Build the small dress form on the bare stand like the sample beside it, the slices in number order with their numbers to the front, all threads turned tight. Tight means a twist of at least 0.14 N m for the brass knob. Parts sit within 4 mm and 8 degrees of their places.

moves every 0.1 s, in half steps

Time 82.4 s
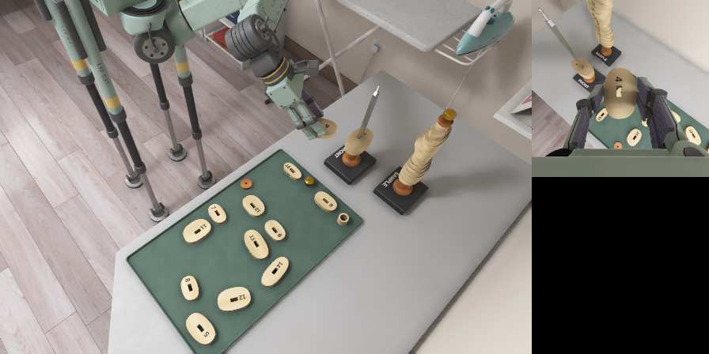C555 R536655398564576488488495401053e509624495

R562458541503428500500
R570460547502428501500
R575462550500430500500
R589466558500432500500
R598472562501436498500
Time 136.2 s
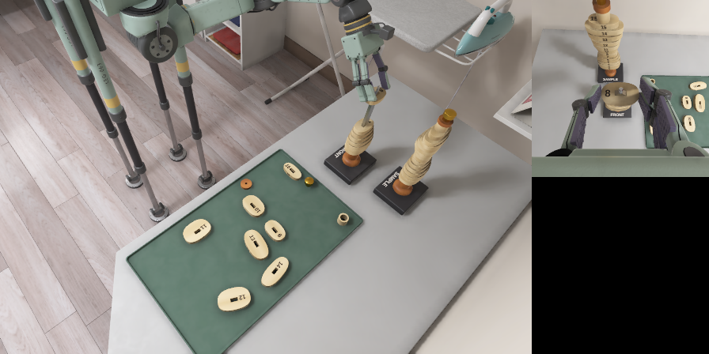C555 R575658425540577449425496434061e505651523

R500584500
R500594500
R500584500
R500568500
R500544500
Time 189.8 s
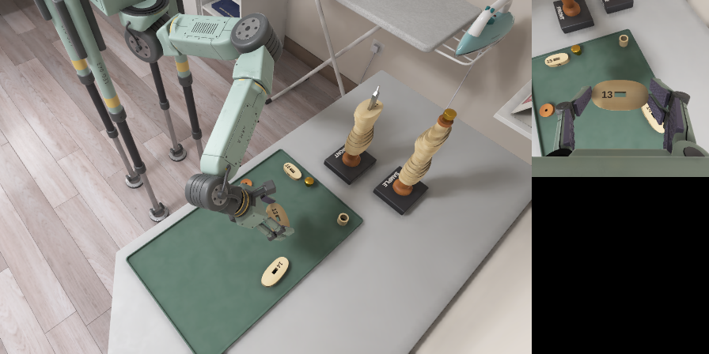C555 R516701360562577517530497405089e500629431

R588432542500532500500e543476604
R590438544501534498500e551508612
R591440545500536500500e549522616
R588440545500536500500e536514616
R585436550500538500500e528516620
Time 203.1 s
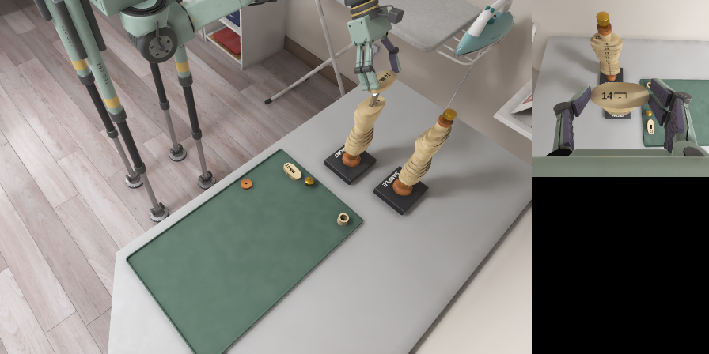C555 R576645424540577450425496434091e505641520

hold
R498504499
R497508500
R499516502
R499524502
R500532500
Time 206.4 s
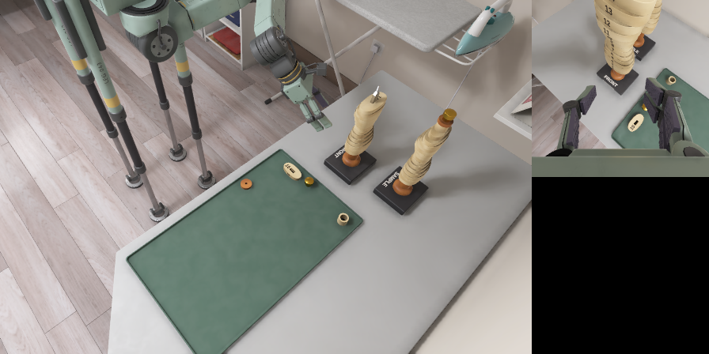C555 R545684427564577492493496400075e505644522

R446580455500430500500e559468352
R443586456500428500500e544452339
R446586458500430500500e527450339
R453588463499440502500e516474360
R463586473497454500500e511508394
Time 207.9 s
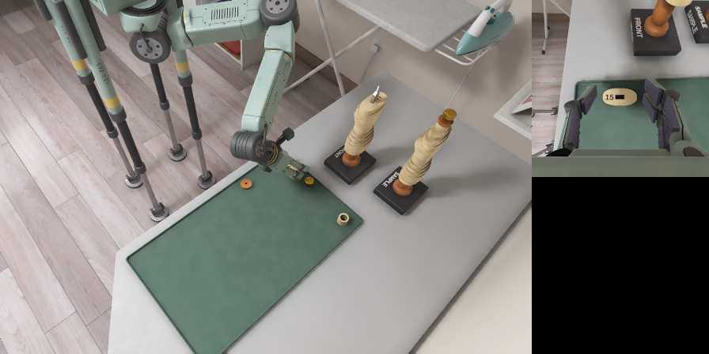C555 R528721414552577537562496422075e516638472

R500536497
R498530499
R500522500
R502512501
R500508500
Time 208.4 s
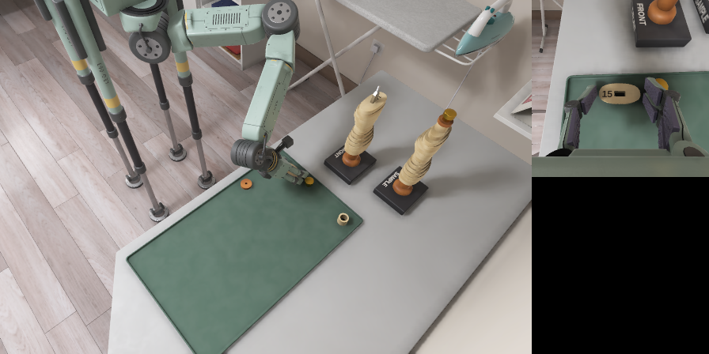C555 R528727414553576537562496422075e516642470

hold
hold
hold
R499500502500500500484
hold
hold
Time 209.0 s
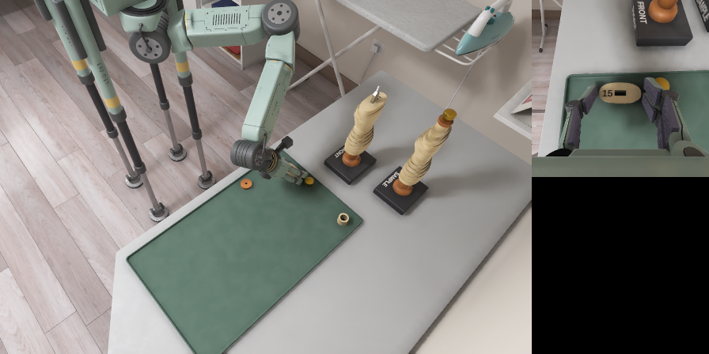C555 R528728414553577537562496422070e517643470

hold
hold
hold
R500500500500500500491
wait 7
R503478500500502500500
R504454498500504500500
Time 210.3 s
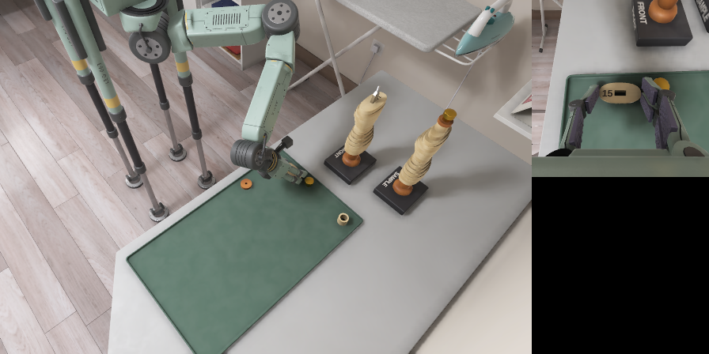C555 R528727414553577537561496421067e516642471

R509422502500508500500
R515406503500512500500
R525388506500520500500
R532384507500528500500e476434567
R541382508501536498500e480462585
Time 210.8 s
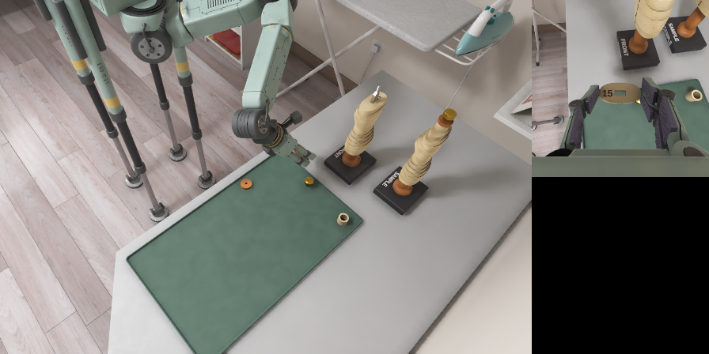C555 R533702415557577528549495413067e512626482

R547388510500542500500e478478593
R553390512500548500500e480500602
R555388513501552498500e477506602
R553390512500558497500e479530599
R552390511500564497500e474530595
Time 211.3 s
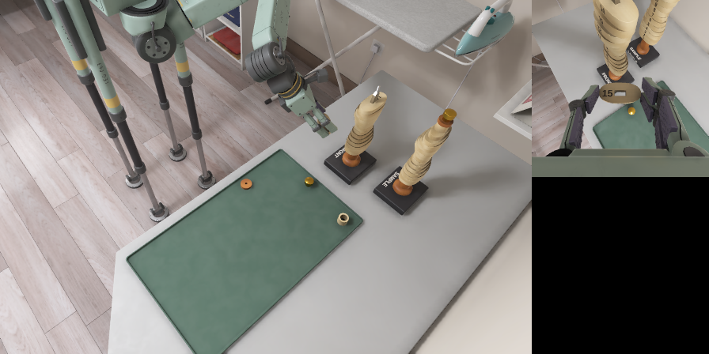C555 R546673417564577502508496400067e506626507

R543400509500566500500e473528584
R535406506500566500500
R525422503500566500500
R522432504498568499500
R537446507498566499500e494536528
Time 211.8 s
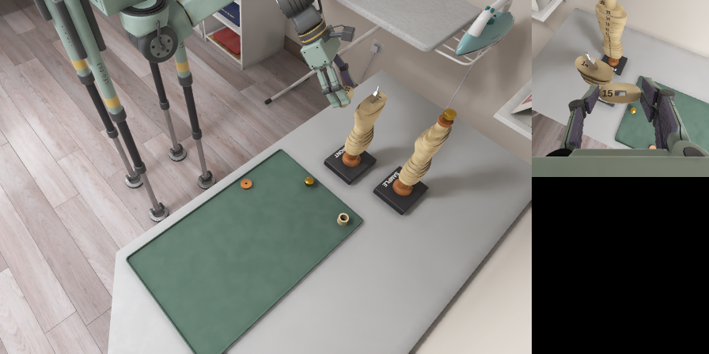C555 R554651419554577466452495413067e501633523

R559454514500562500500e503534512
R577474520500544500500
R583490522500528500500
R569502518501512498500
R551504512
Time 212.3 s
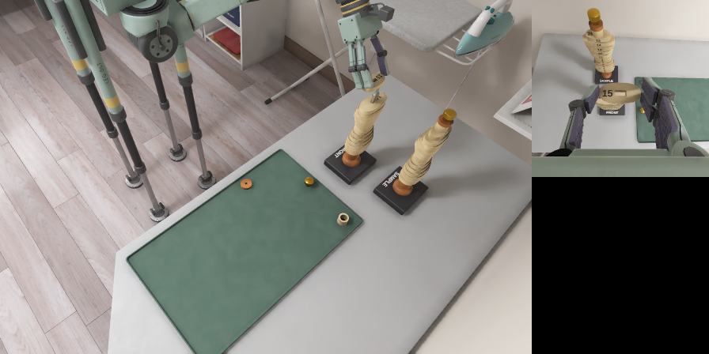C555 R571644424538577449425494435067e504640522

R531504508
R515504503
R504502501
R500500500
hold
hold
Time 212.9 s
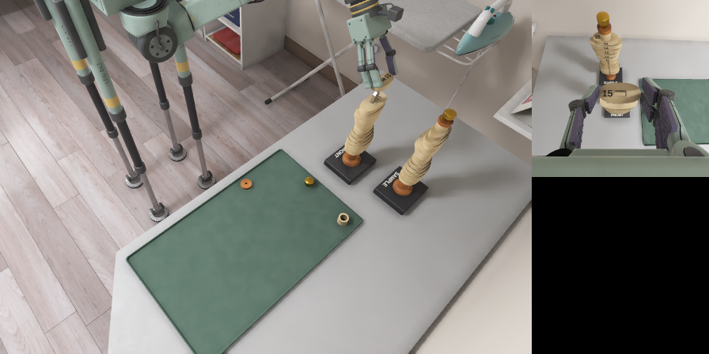C555 R576645425539577449425495434067e505640520

R498502503
R496506505
R498506503
R500506500
R500512500
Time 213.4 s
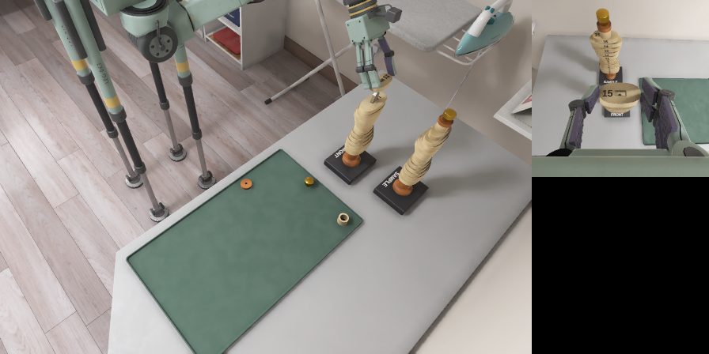C555 R575646425539577449425495434067e504641521

R500522500
R500530500
R500536500
R500538500
R500538500
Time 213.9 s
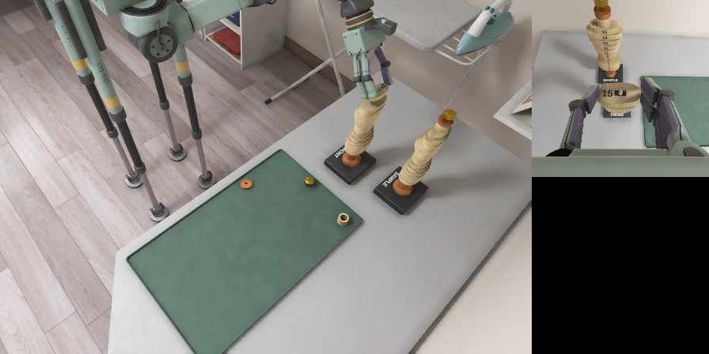C555 R575654425539577449425495434067e504645523

R498534499
R500526500
R500518500
R499510502
hold
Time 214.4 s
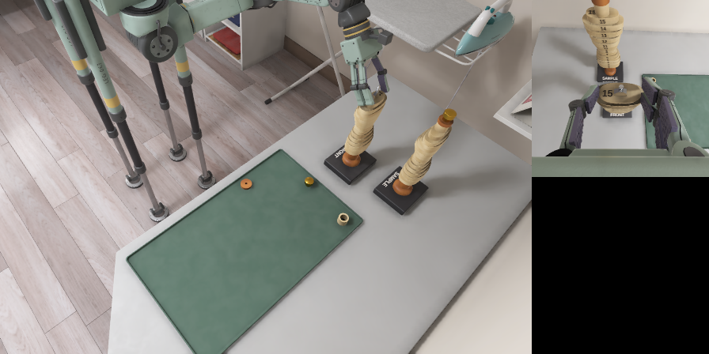C555 R575660425539577449425495434067e504649525

R500502500500500500513
hold
hold
hold
hold
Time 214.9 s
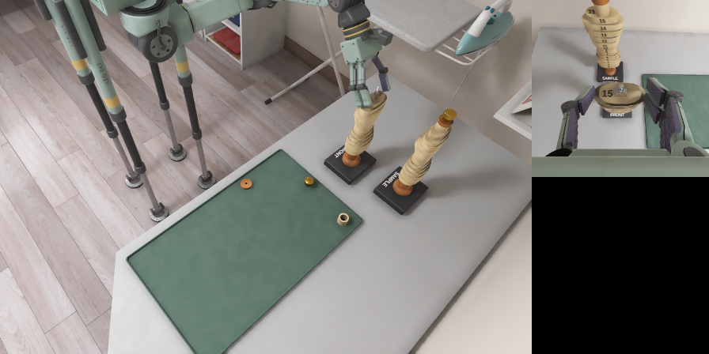C555 R575660425539577449425495434080e504649525

hold
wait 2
R488496513
R471490529
R449486542
R430486541
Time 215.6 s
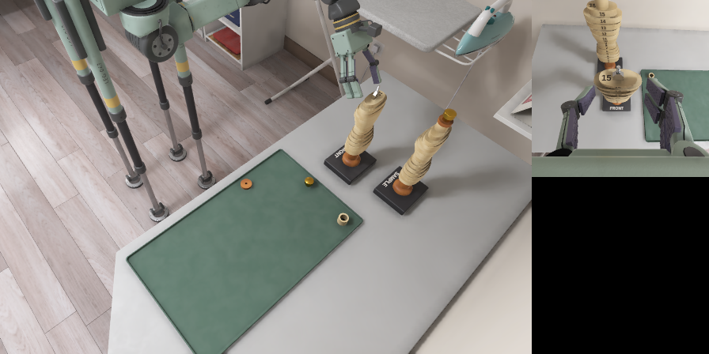C555 R568658431540577449425496434080e500649530

R416498513
R412514478503500500463
R428536439
R453548416501502498500
R474560404501502498500
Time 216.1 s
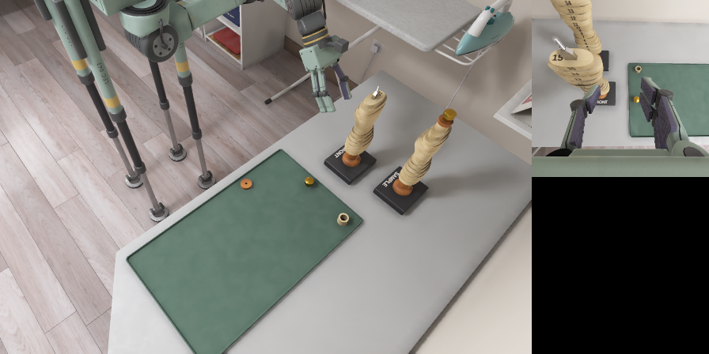C555 R551665420541577450425498434060e498648533

R490566408
R502572410
R514576411500500500500
R522574417
R526578417501500498500
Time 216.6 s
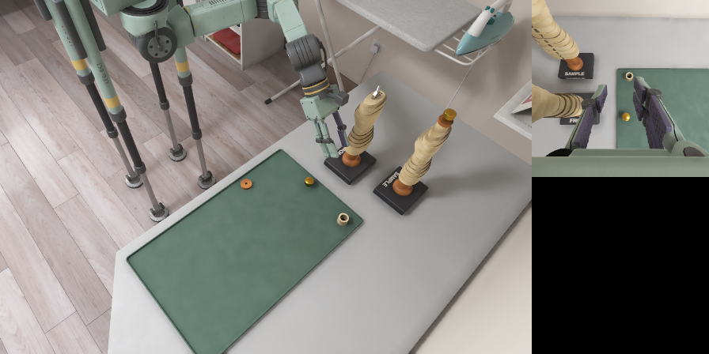C555 R553683398541577451425498434043e509652516

R528580421
R530582423500500497500
R532584427
R529586430
R523584442
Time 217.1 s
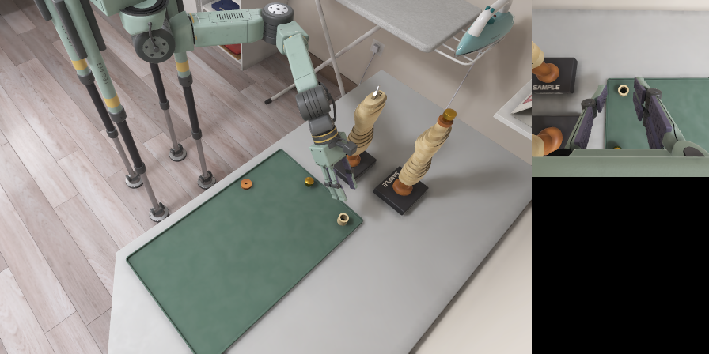C555 R560704379542577451425499434043e515661499

R518578456
R513562472
R508544486
R504528495
R503514500501500498500
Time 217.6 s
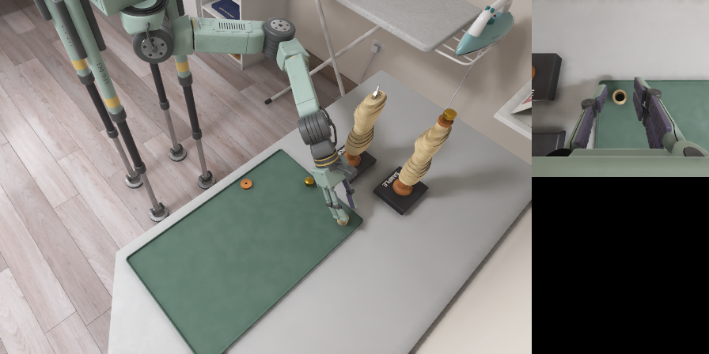C555 R562717373542577451425499434043e516669492

hold
hold
hold
R500514500
R500526500
R499538502499498502500
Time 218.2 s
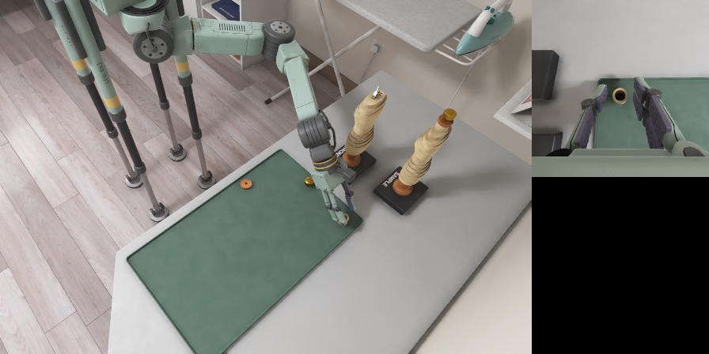C555 R562720373542577452425500434043e516670491

R499538502
R500532503
R502522501
R500512500
hold
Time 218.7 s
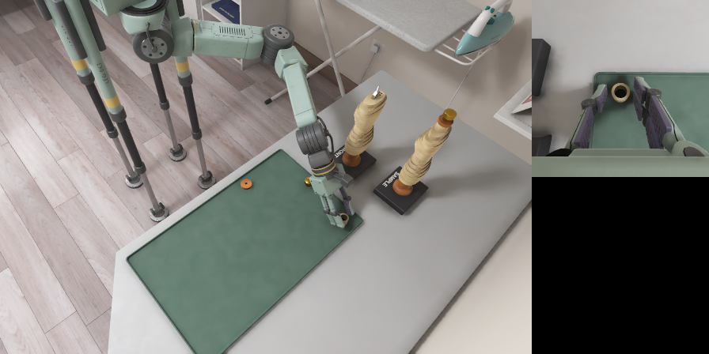C555 R562727374542577452425499434043e516675491

R500502500
R500500500501500498477
hold
hold
hold
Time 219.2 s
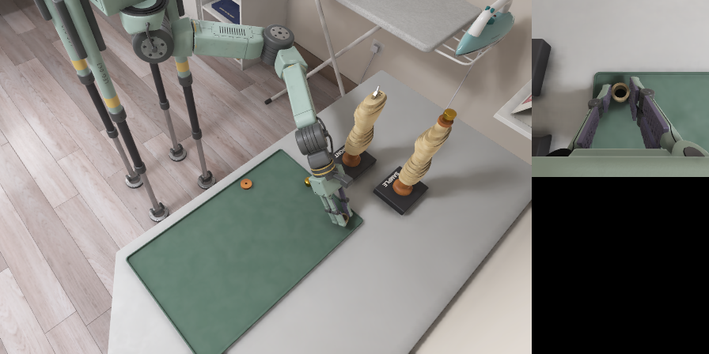C555 R562727374543577452425500434028e516675491

hold
hold
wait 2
R500480500
R499456502
R497428510
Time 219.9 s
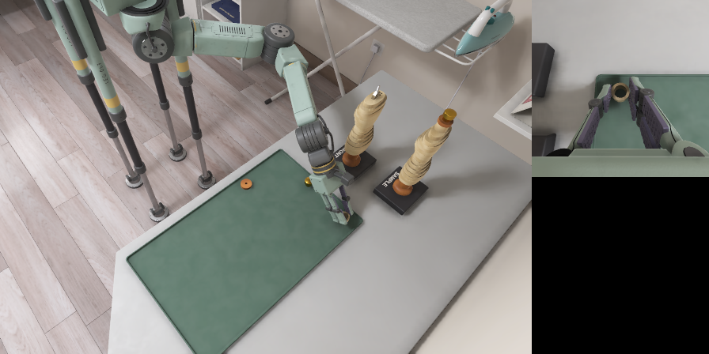C555 R562723374543577452425500434028e516673492

R495414521
R491400536
R487400548
R484404563
R482408571
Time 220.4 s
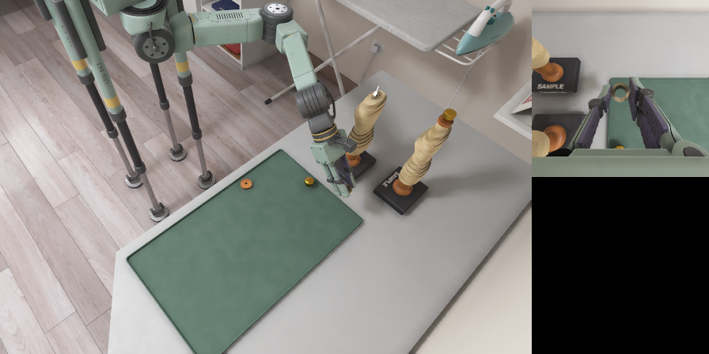C555 R559699384543576452425500434028e515660501

R480412577
R482416579
R484414573
R487404568
R491398553
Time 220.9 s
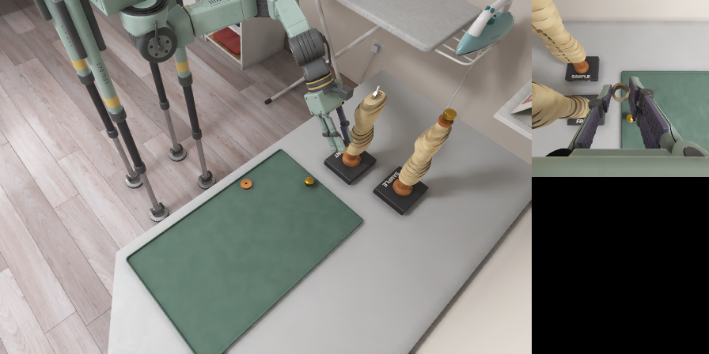C555 R555675403543576452425500434028e508650518

R498392540
R507386530
R518388526
R542410534
R563430549
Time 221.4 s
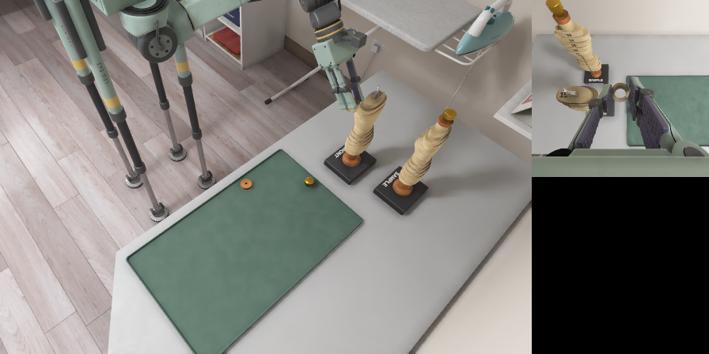C555 R558648412542577452425500434028e505638519

R574460557
R570482557500500500500
R555500543
R539504531
R524504518
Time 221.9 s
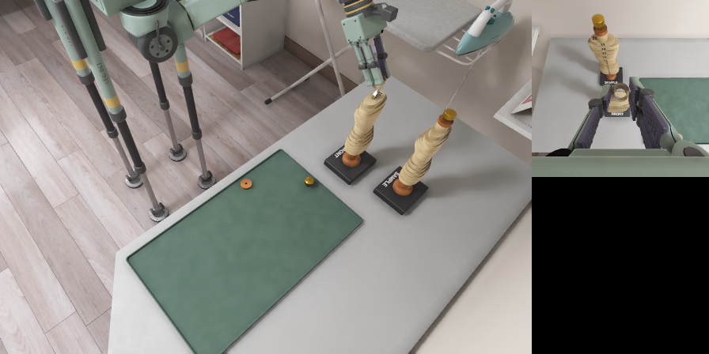C555 R573643424542577452425500434028e504638520

R511500508
R503500502
hold
hold
hold
R499504502
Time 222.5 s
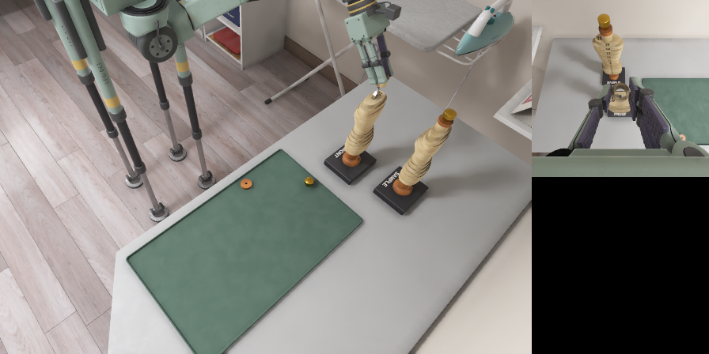C555 R575643425542577452425500434028e504639521

R499508502
R499516502
R499524502
R499532502
R500536500
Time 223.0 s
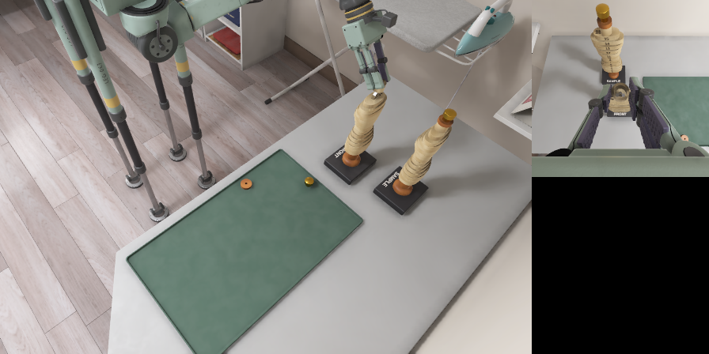C555 R575649425542577452425500434028e504641522

R500536500
R500530500
R500520500
R500512500
R500506500
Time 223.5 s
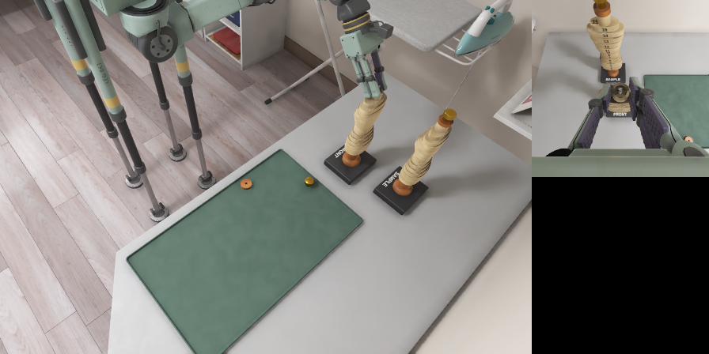C555 R575655425542577452425500434028e504645524

R500504500500500500513
hold
hold
hold
hold
hold
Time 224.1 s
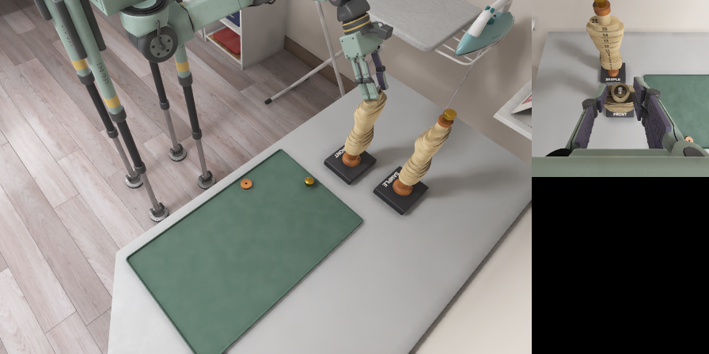C555 R575655425542577452425500434041e504645524

R488496513
R471492526
R450492540502500501500
R432496545505498504500
R416510537507494508500
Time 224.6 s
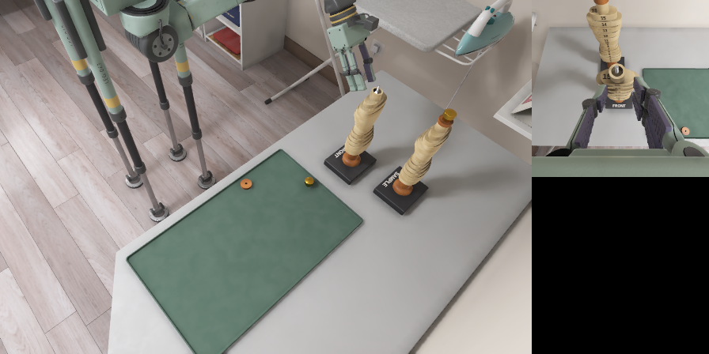C555 R566654433542578453425500434041e498645532

R403526520510492510507
R402544498512492511500
R407558478512490514500
R415566464514488515500
R422568457514488515500
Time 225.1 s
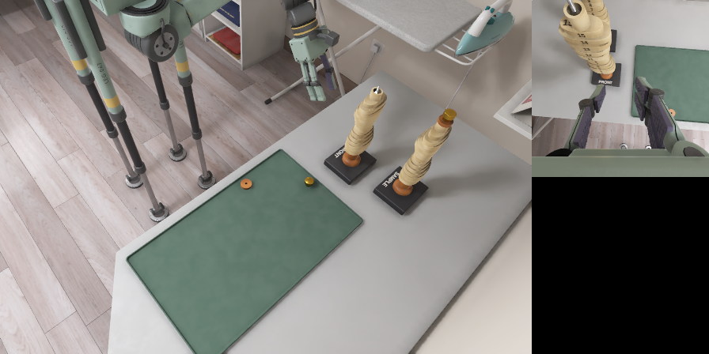C555 R542665432538585464431500427048e494642535

R422570455514490515500
R422568455511490516500
R423566456511488516500
R423568456511488516500
R426568455511490516500
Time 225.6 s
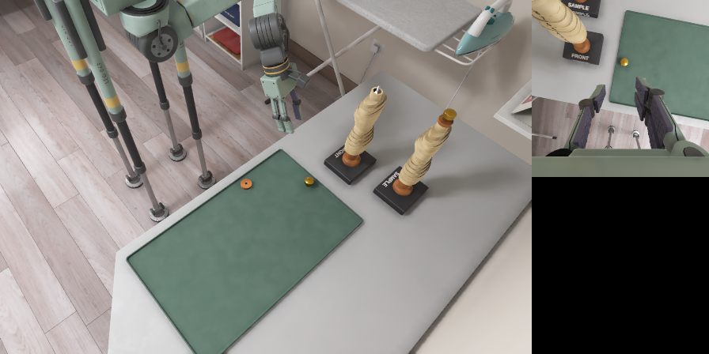C555 R522683420530593478439500420048e502637523

R424568454511490516500
R422568455511490516500
R423570456509488514500
R426572458508488516500e535522422
R432574460507490515500
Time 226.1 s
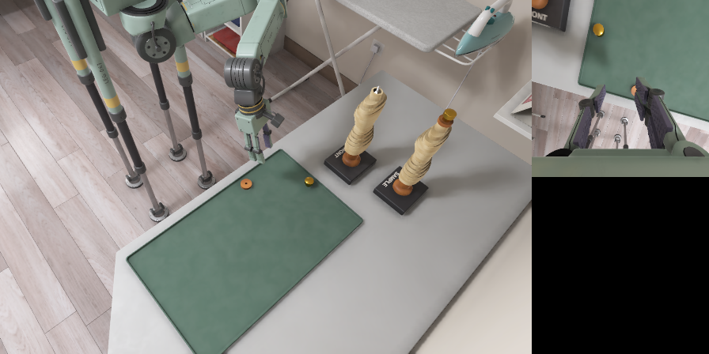C555 R503701409519597489448500415048e511637504

R442576467506492512500
R458570476506494509500
R473556485
R484544491
R495524496499500502500
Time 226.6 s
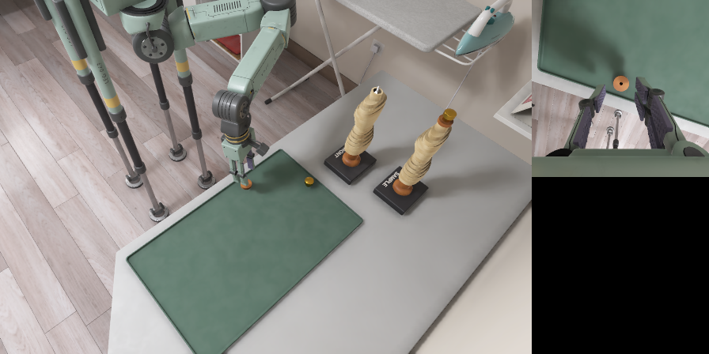C555 R493717403513599494452501412048e516645491

R498512499
hold
hold
hold
R500512500
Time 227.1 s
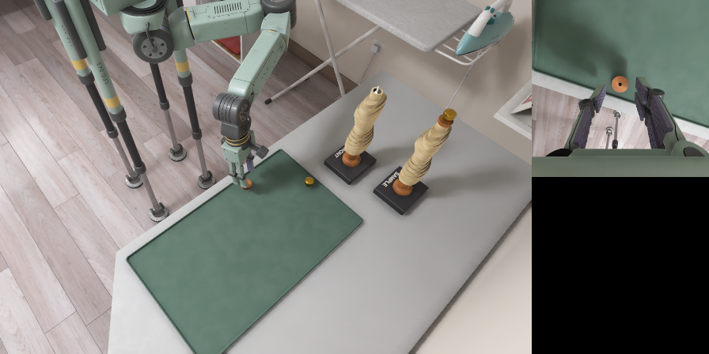C555 R493719403512599493452500412048e516646491

R503526500
R501538498502498501500
R501538498
R500532500
R500522500
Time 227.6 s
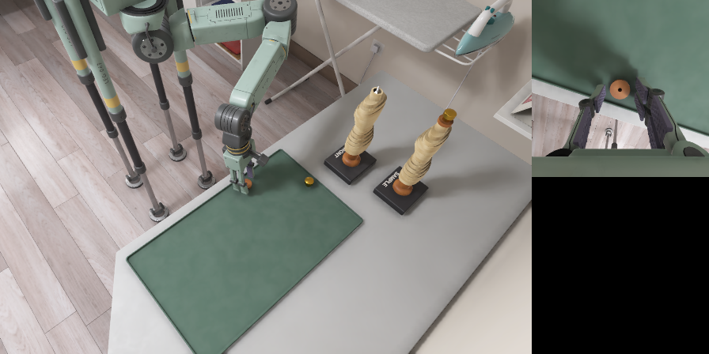C555 R493727403512599494452500412048e517650490

R499510502
R500506500
hold
hold
hold
R500500500500500500477
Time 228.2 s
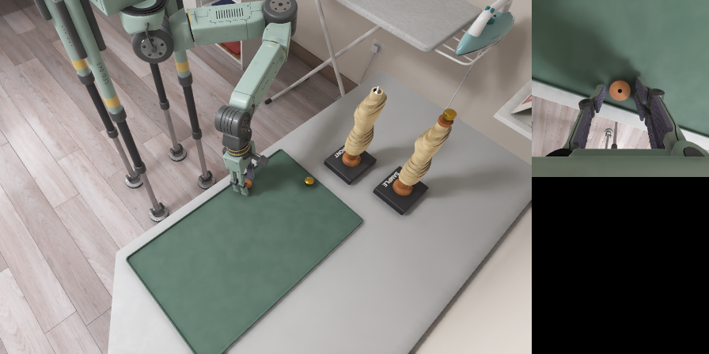C555 R493729403512599494452500412048e517651490

hold
hold
hold
hold
hold
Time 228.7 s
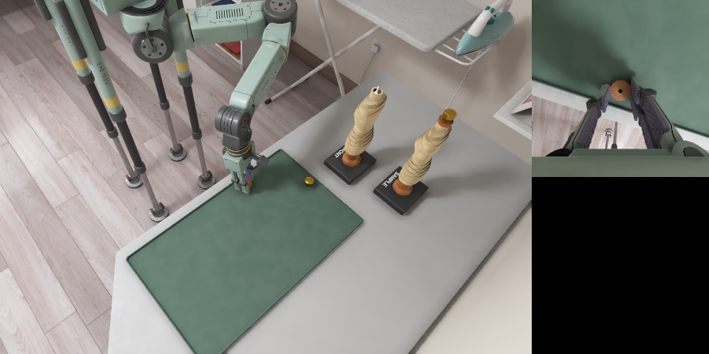C555 R493729403512599494452500412033e517651490

hold
R500500500500500500492
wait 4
R502480501
R506458502
R514432508500502500500
R524420515
